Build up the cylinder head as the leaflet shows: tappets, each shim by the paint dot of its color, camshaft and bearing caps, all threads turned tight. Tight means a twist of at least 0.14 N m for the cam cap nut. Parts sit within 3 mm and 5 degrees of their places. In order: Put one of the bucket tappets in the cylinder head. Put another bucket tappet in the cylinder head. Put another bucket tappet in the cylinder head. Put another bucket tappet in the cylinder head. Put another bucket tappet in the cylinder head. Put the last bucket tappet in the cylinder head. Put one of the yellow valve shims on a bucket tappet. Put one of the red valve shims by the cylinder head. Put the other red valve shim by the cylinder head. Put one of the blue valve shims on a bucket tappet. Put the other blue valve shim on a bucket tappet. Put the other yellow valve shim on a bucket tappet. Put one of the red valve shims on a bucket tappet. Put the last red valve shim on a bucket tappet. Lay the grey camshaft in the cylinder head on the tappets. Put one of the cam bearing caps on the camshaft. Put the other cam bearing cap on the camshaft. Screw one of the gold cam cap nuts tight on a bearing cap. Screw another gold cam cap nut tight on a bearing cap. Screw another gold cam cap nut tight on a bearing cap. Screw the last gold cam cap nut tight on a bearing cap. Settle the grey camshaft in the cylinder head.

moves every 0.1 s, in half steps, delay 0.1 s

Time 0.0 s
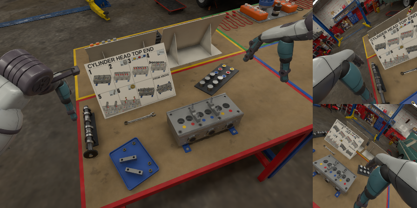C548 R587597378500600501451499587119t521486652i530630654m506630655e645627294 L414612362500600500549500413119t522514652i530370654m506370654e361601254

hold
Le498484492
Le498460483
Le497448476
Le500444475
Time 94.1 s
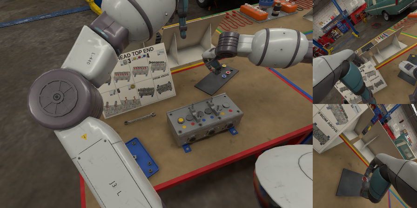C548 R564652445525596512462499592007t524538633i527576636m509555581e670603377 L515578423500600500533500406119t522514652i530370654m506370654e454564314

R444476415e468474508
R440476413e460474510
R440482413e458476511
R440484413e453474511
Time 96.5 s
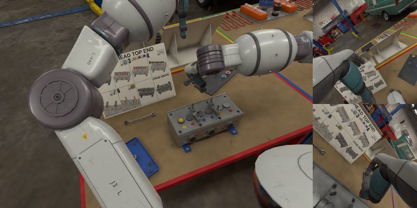C548 R540642410525596510462500592013t524535633i526582635m509555593e652592381 L515578423500600500533500406119t522514652i530370654m506370654e454564314

R540524560
R549530574
R552534580e543528491
R553534583e541526491
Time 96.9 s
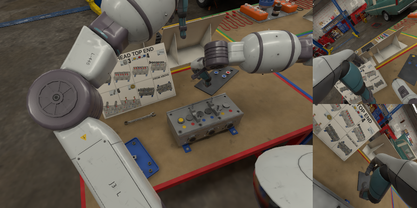C548 R548647422526596510462500592014t524535633i526582635m509555593e658596380 L515578423500600500533500406119t522514652i530370654m506370654e454564314

R550530577e536526492
R544526567e529520493
R536520556
R532518547
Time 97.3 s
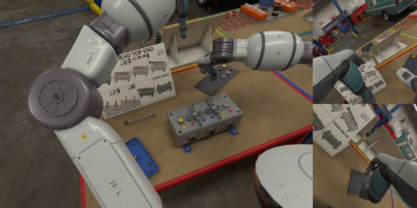C548 R558653439525596510462500592014t524535633i526582635m509555593e666601378 L515578423500600500533500406119t522514652i530370654m506370654e454564314

R532520549
R538524559
R545528572e516516495
R552532580e514514496
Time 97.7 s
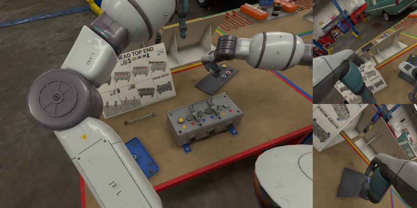C548 R568659453525596510462500592014t524535633i526582635m509555593e670606377 L515577423500600500533500406119t522514652i530370654m506370654e454564314

R554532581
R550530579
R544526567
R534520555
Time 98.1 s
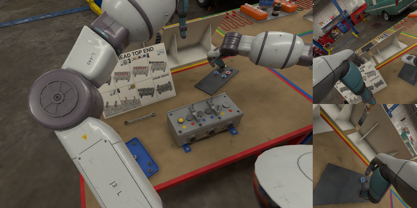C548 R577665468525596510462500592014t524535633i526582635m509555593e671610377 L515577423500600500533500406119t522514652i530370654m506370654e454564314

R531518548e499508502
R532522549e495510504
R535528553e495514504
R536536556e492520507
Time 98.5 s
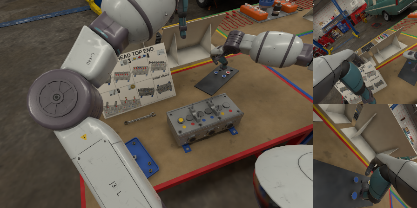C548 R585670480525596510462500592014t524535633i526582635m509555593e671612378 L515578422500600500533500406119t522514652i530370654m506370654e454564314

R527538546e493518505
R517542527
R508530511
hold
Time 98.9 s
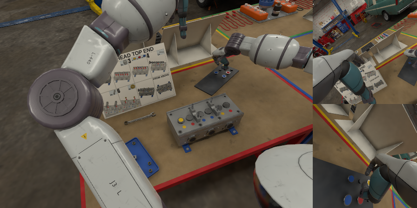C548 R590678488525596510462500592014t524535633i526582635m509555593e669616379 L515578423500600500533500406119t522514652i530370654m506370654e454564314

hold
hold
hold
R513498484
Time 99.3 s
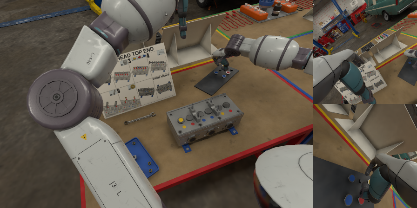C548 R590679488525596511462499592014t524535633i526582635m509555593e669617379 L515577423500600500533500406119t522514652i530370654m506370654e454564314

R523496469
R530496466
R530500469
R529506472e533494481
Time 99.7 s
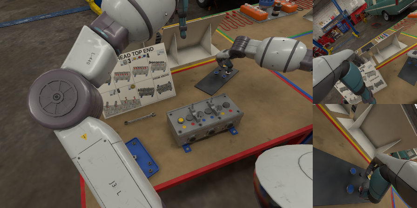C548 R596678481525596511462499592014t524535633i526582635m509555593e678618375 L515577422500600500533500406119t522514652i530370654m506370654e454564314

R527508476498500499500e530498482
R518504487e516502491
R506500497e507502495
Re501494498
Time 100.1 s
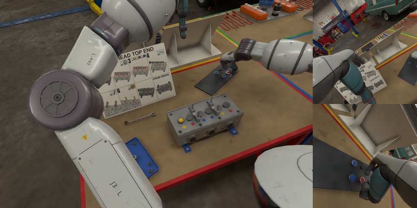C548 R600679478525596511462499592014t524535633i526582635m509555593e682617372 L515577423500600500533500406119t522514652i530370654m506370654e454564314

hold
hold
R499506502
R500514500
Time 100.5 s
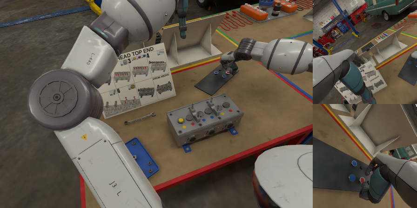C548 R600679478526596511462500592014t524535633i526582635m509555593e682617372 L515578423500600500533500406119t522514652i530370654m506370654e454564314

R498518499
R500514500
R500508500
hold
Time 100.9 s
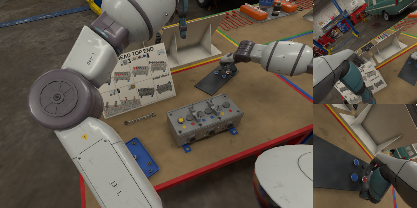C548 R600682478526596511462500592014t524535633i526582635m509555593e682618373 L515578423500600500533500406119t522514652i530370654m506370654e454564314

hold
Rt500502500i500498500
Rt500505500i500495500
Ri500495500
Ri500495500
Ri501495500
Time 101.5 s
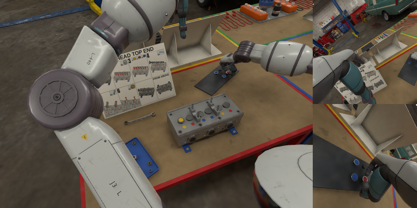C548 R599682478526596511462500592008t524538633i526578636m509555593e682618373 L515578423500600500533500406119t522514652i530370654m506370654e454564314

Rt500498499i500498499m500500499
Rt500500498i500497498m500499496
Rt500501498
Rt500505499i500497499m500500496
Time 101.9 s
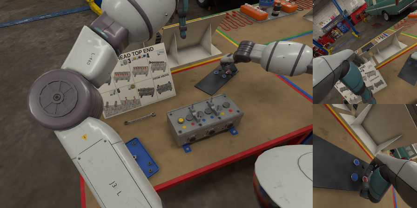C548 R599682478526596511462500592008t524537633i526576635m509555592e682618373 L515578423500600500533500406119t522514652i530370654m506370654e454564314

R500494500m500500496
R500486500m500500496
R496472498m500500496
R492458493m500500496
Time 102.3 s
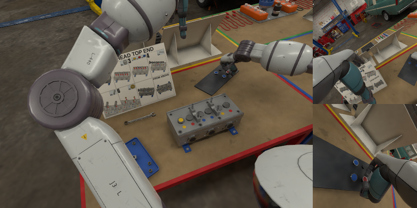C548 R600681478526596511462500592007t524538633i526576636m509554586e682618373 L515578423500600500533500406119t522514652i530370654m506370654e454564314

R481446481m500500496
R470440470e498472499
R465444468e493472501
R465450468e493474501
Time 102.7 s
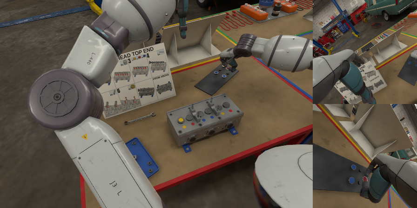C548 R596670474525596511462500592007t524538634i526576636m509554581e682614372 L515578423500600500533500406119t522514652i530370654m506370654e454564314

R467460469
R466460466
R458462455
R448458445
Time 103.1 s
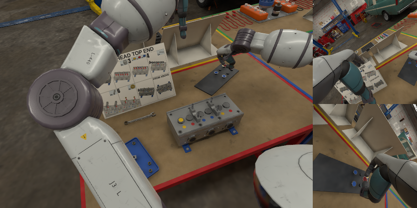C548 R588661467525596511462499592007t524538634i526576636m509554581e680609372 L515578423500600500533500406119t522514652i530370654m506370654e454564314

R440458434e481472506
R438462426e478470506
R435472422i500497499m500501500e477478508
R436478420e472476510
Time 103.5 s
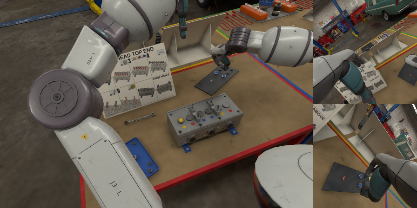C548 R574651450525596511462499592002t524542632i527573634m509554581e676603374 L515577423500600500533500406119t522514652i530370654m506370654e454564314

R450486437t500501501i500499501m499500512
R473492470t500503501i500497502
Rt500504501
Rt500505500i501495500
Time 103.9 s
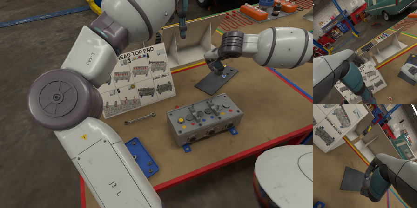C548 R566648440526596511462499592000t524544633i527570636m508554592e672601375 L515577422500600500533500406119t522514652i530370654m506370654e454564314

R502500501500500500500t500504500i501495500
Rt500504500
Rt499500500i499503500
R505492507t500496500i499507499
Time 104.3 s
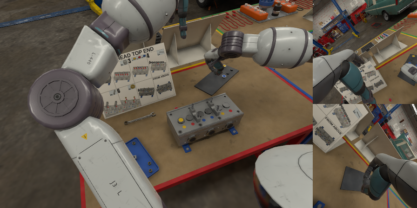C548 R566649440526596511462499592000t524548633i528566636m508554593e672601375 L515578423500600500533500406119t522514652i530370654m506370654e454564314

R512484516t500492500i498510499
R522492526t500490500i498511500
R530512532t500490500i499510500
R537528541
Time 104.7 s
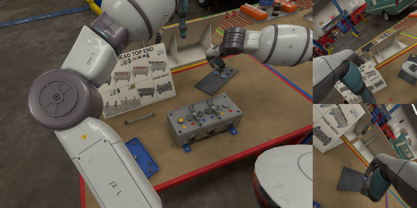C548 R569647444526596511462500592006t524540633i526577635m508554593e675602374 L515577423500600500533500406119t522514652i530370654m506370654e454564314

R542534545e520516493
R543536551t500499500e520518493
R545538551e520520493
R543538546
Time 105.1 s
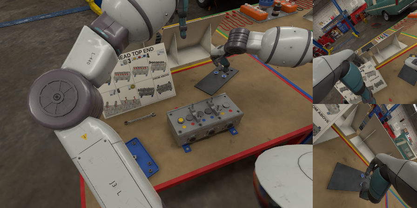C548 R578654454526596511462500592013t524535633i526582635m508554593e678606373 L515578423500600500533500406119t522514652i530370654m506370654e454564314

R537532541
R538532543
R544538549
R545538551e508516498
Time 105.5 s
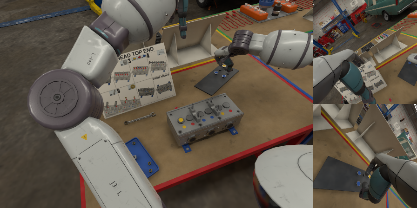C548 R587662464526596511462500592013t524535633i526582635m508554593e681611372 L515577423500600500533500406119t522514652i530370654m506370654e454564314

R541536547e505510498
R537534541
R535538537
R527546530
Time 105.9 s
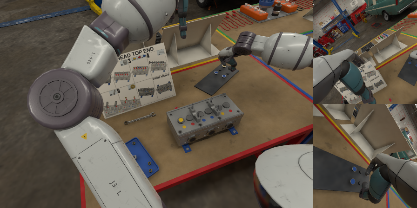C548 R595669473526596511462500592013t524535633i526582635m508554593e682613372 L515578423500600500533500406119t522514652i530370654m506370654e454564314

R518550521
R510538510
R504516502
hold
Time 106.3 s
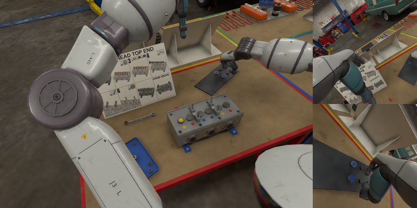C548 R599678478526596511462500592013t524535633i526582635m508554593e682617373 L515578423500600500533500406119t522514652i530370654m506370654e454564314

hold
R491478495499498502500
R485460490497496505500e501480498
R475460482496492507500
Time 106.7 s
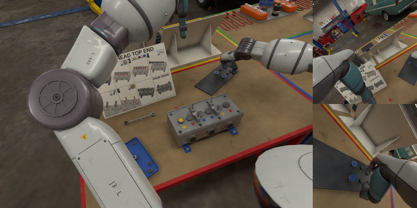C548 R599677478525596511461500592013t524535633i526582635m508554593e682617372 L515578423500600500533500406119t522514652i530370654m506370654e454564314

R468470478495492509500
R460474474494490511500
R455474469494490511500
R455478469494490511500
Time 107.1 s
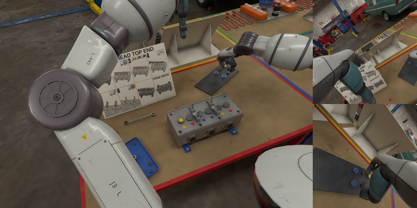C548 R592670473518598509456500590013t524535633i526582635m508554593e682615372 L515577422500600500533500406119t522514652i530370654m506370654e454564314

R459478471494490511500e496492503
R459478471494490511500e497490501
R455476469494490511500e496494503
R450474466492488511500e493498505
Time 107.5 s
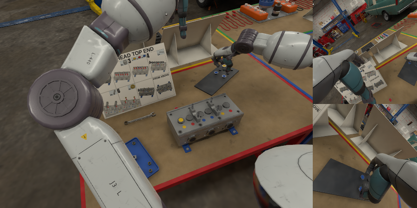C548 R582665466510599507449499586013t524535633i526582635m508554593e682613372 L515577423500600500533500406119t522514652i530370654m506370654e454564314

R447472467492488511500e488496505
R453476470492490511500e491496504
R463482476493490508500e494498503
R480490487495494504500e497498501
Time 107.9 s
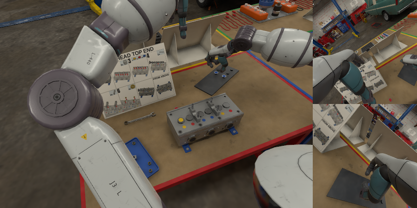C548 R571659459502600502442500581013t524535633i526582635m508554593e680612373 L515578423500600500533500406119t522514652i530370654m506370654e454564314

hold
hold
hold
R508484507500502500500
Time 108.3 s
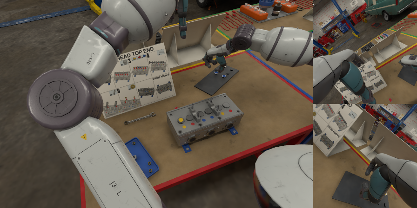C548 R568658457500600500440500580013t524535633i526582635m508554593e680612373 L515578423500600500533500406119t522514652i530370654m506370654e454564314

R516470513500504500500
R524476522500508500500
R535496532500510500500
R543506542500512500500
